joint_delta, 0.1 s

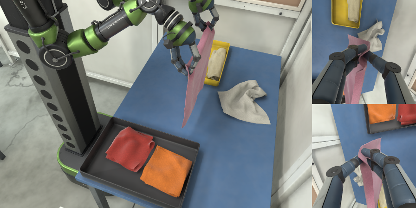R joints -30 4 117 -40 -70 -153, 553 -86 357, 36 -21 -91, -93 5 -37, 0, tips 0 -6 145, 12 3 146, -12 4 148. L joints -15 -2 123 -29 -65 -163, 553 184 356, 35 21 -91, 92 9 37, 0, tips 0 5 146, 12 -2 147, -12 -3 147. Torso joints 823. Base. Camera 687 -691 892, -25 61 -75, 93 38 0

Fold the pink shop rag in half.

R494504492476492502501t500523486i500482490m500479488 L488505493469491510500t500476486i500519489m500519490 B500500500
